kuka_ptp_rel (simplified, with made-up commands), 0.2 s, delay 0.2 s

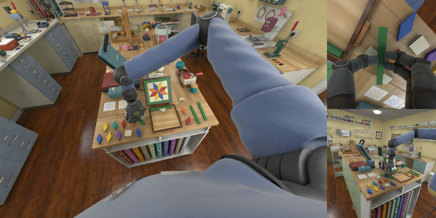R joints 95 13 -110 115 -71 -4 69, 585 71 46, 1 1 -100, -53 85 0, 12, tips 0 -19 159, 15 16 160, -15 16 160. Torso joints 764. Base. Head -12 52. Camera 131 -19 711, 59 -13 -80, -22 -98 0

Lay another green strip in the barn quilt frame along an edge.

PTP_REL {A1 0.20, A2 3.92, A3 -1.11, A4 3.50, A5 0.23, A6 -1.41, A7 9.98}
GRIP(0.0)
SET_torso({t1 0.8})
